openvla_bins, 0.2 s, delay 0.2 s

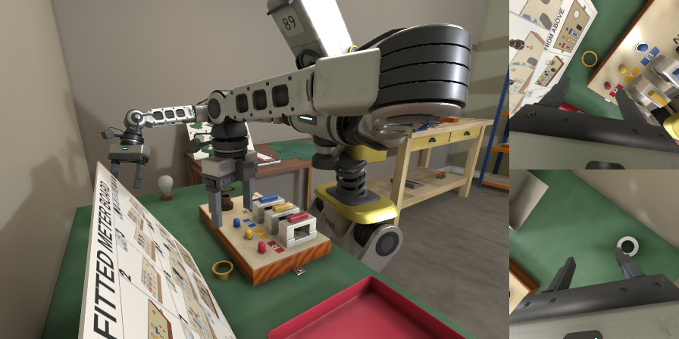R -398 46 759, -6 98 -19, -99 -3 16, 72. L -44 86 511, 2 96 29, 61 -24 75, 84. Base. Camera 1183, -2 -96 -29

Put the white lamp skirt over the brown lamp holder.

111 135 130 117 150 141 166 128 128 128 128 128 128 194 128 128 128
